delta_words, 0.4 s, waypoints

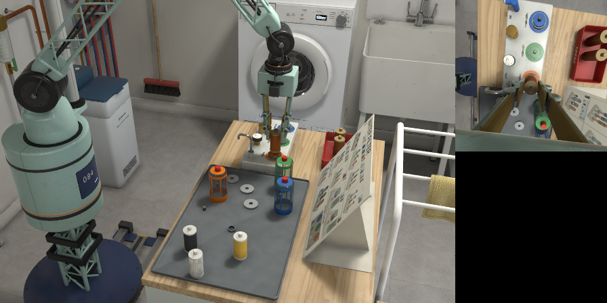R 153 897 1459, 0 100 0, 96 0 -30, 36. Base. Camera 1035, -1 55 83, 100 2 0

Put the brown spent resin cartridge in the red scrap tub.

R right 44 up 32 near 1 close 9 B500500500
